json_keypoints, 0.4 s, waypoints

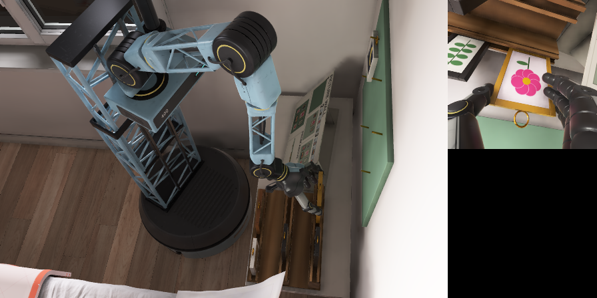R 682 44 238, 55 27 -79, -56 82 -11, 99, tips 0 -68 176, 30 47 178, 0 54 178, -30 75 177. Camera 927 -529 1674, -37 34 -86, 82 55 -14
{"arm": {"points": [615.9, 12.1, 333.5, 714.7, -4.5, 244.7, 648.3, 93.1, 232.0], "thumb": [0.0, -68.0, 176.5], "index": [30.3, 47.1, 178.0], "middle": [0.0, 54.0, 178.1], "ring": [-30.3, 75.4, 176.9]}}

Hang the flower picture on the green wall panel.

{"arm": {"points": [618.0, 13.4, 406.9, 712.0, 4.7, 317.4, 656.0, 87.2, 306.7], "thumb": [0.0, -46.9, 176.2], "index": [30.3, 47.8, 177.8], "middle": [0.0, 49.9, 178.2], "ring": [-30.3, 50.6, 178.6]}}
